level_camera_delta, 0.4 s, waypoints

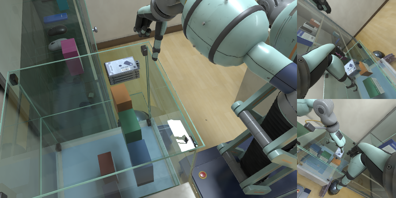R 104 271 665, 0 100 0, -95 0 -33, 96, tips 15 -12 123, 21 106 124, 4 106 125, -13 107 122. L -18 395 551, -26 96 -9, 34 0 -94, 71, tips 15 12 123, 15 -105 124, 6 -44 74, -10 -40 66. Camera 539, -3 75 66, 100 4 0

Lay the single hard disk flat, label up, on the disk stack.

R500500500 L503499499500500499499t500500499i500500500m500500499r500500500
